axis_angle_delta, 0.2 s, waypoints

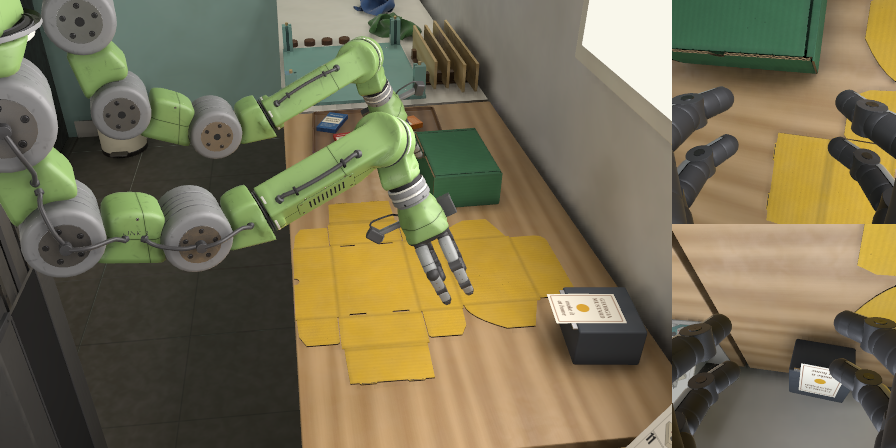R 650 -109 1029, 40 -26 -88, 12 96 -23, 66, tips 18 -41 146, 18 41 147, -18 41 147, -18 -41 147. L 657 371 1030, 41 26 -87, 10 -97 -24, 66, tips 18 41 146, 18 -41 147, -18 -41 147, -18 41 147. Base. Camera 412 -963 1711, 5 84 -55, 100 -9 -3

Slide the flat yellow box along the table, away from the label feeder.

right position: 0.0 0.0 -0.6; gripper: 6.6; thumb: 0.0 0.0 0.0; index: 0.0 0.0 0.0; middle: 0.0 0.0 0.0; ring: 0.0 0.0 0.0
left position: 0.0 0.0 -0.6; rotation: -0.21 0.98 -0.02 0.1; gripper: 6.6; thumb: 0.0 0.0 0.0; index: 0.0 0.0 0.0; middle: 0.0 0.0 0.0; ring: 0.0 0.0 0.0
